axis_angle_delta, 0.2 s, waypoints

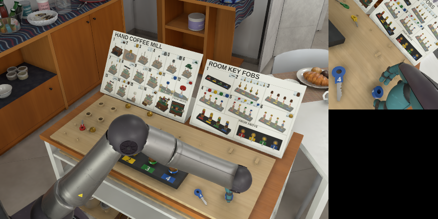R 560 -270 860, 0 0 -100, 89 46 0, 41, tips 15 19 124, 24 75 126, 7 75 125, -10 40 66, -22 39 59. Base. Camera -104 -610 1783, 56 55 -61, 69 -72 -1

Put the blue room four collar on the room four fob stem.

position: 0.0 0.0 -1.1; rotation: -0.33 -0.72 0.61 0.1; gripper: 4.1; thumb: 0.0 0.0 0.0; index: 0.0 0.0 0.0; ring: 0.0 0.0 -0.1; little: 0.0 0.0 0.0
base: 0.0 0.0 0.0
